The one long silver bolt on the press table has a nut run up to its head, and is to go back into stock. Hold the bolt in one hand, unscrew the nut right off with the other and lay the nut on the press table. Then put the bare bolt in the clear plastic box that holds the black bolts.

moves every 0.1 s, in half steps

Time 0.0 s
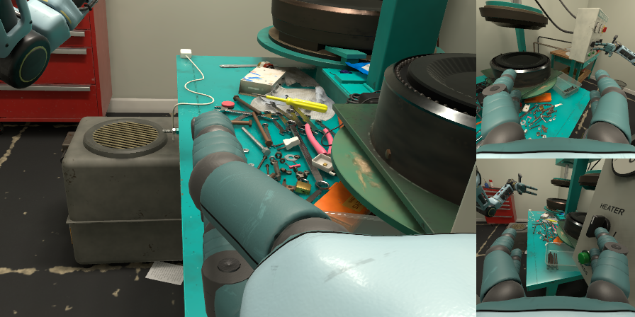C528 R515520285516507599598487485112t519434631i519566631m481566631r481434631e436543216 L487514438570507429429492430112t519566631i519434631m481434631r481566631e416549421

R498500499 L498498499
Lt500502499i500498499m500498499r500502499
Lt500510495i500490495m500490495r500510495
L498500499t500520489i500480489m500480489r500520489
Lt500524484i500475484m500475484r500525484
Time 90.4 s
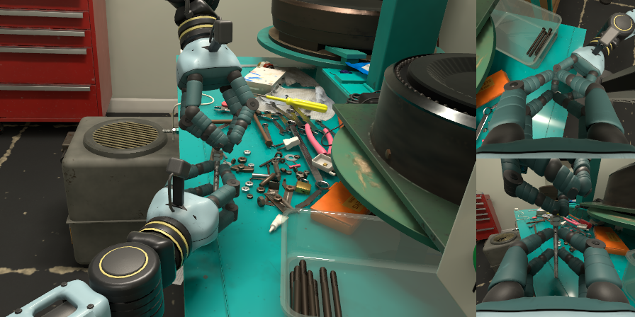C528 R497579381534500594594500466004t519491632i519510631m481511631r481490631e431574270 L500563380526575439407501462003t519509629i519490629m481490630r481503624e422501449

Lt500497499i500505498m500507497r500502502
Lt500496498i500507497m500508496r500500501
Lt500496499i500506498m500508496r500499501
Lt500498499i500503499m500506497r500501501
Lt500503502i500496502m500499501r500508505
Lt500503501r500508504
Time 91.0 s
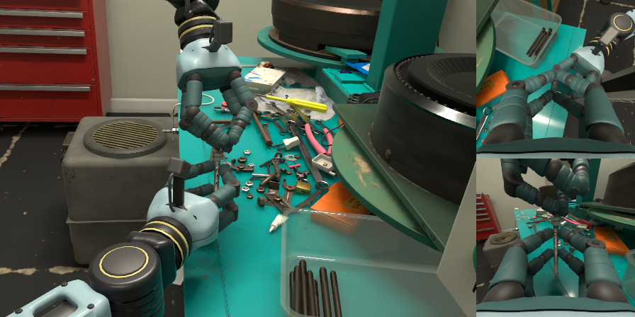C528 R498579381534500594594500466004t519491632i519510631m481511631r481490631e431574270 L500563380526575439407501462000t519508629i519492629m481490630r481503624e422501449

Ri500493497m500493497 Lr500508504
Lt500498499i500503498m500506497r500503502
Lt500496498i500505497m500507496r500501501
Lt500495498i500507497m500508496r500500501
Lm500508495r500499500
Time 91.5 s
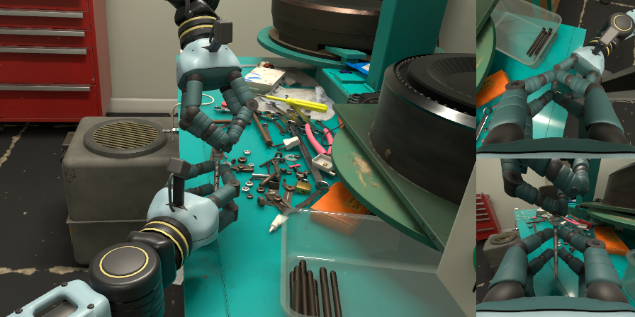C528 R498579381534500594594500466004t519491632i519510631m481510631r481490631e431574270 L500563380526575439407501462000t519507629i519494628m481491629r481502624e422501449

Lt500501500i500500501m500503499r500504503
Lt500503502i500496502m500499501r500508505
Lt500503501m500499501
Lt500498500i500502499m500505498r500503502
Lt500496498i500505497m500507496r500502501
Li500506497m500508496r500500501
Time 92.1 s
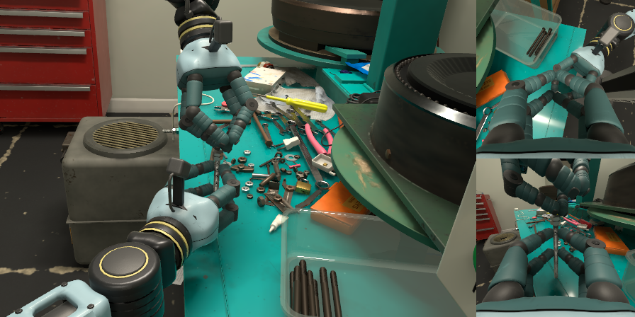C528 R498579381534500594594500466004t519491632i519510631m481510631r481490631e431574270 L500563380526575439407501462000t519507629i519494628m481492629r481503624e422501449

Lt500497498i500506497m500508496r500499500
Lt500501501i500498501m500501500r500505504
Lt500503502i500496502m500499501r500508505
Lm500499501
Lt500498499i500502499m500505498r500503502
Li500505498m500507497r500502501
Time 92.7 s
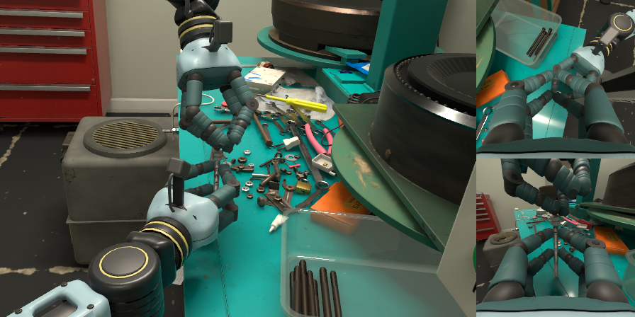C528 R498579381534500594594500466004t519491632i519510631m481510631r481490631e431574270 L500563380526575439407501462002t519509630i519491629m481490631r481503624e422501449

Lt500496498i500506497m500508496r500500501
Lt500497498i500506497m500508495r500499500
Lt500499499i500502499m500505497r500502502
Lt500503501i500496501m500499500r500508504
Li500496502m500499501
Lm500499501
